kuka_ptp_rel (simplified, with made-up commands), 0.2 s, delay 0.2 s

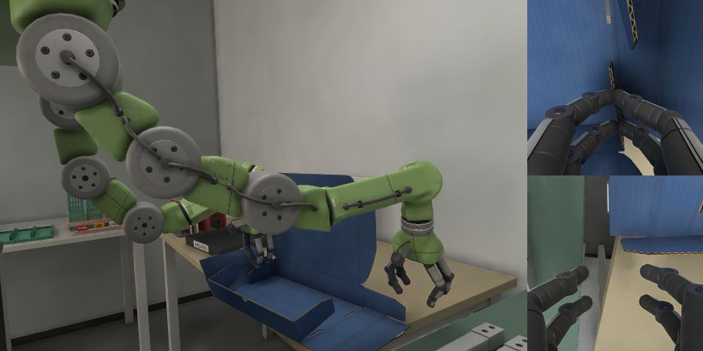R joints 11 39 15 45 160 104 36, 702 -262 73, 24 17 -95, -21 97 12, 52, tips 18 -34 147, 18 34 147, -18 34 146, -18 -34 146. L joints -7 7 25 82 126 139 46, 539 146 61, 10 0 -99, -5 100 0, 0, tips 18 3 146, 18 -6 147, -18 -2 146, -18 10 146. Torso joints 702. Base. Camera 58 -738 388, 49 87 -7, 87 -50 -4

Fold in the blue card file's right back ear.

R: PTP_REL {A1 0.46, A2 -3.30, A3 -0.11, A4 5.07, A5 -0.98, A6 2.17, A7 0.01}
R: GRIP(52.7)
L: PTP_REL {A1 -0.02, A2 -0.63, A3 1.26, A4 -0.88, A5 0.36, A6 -0.48, A7 0.38}
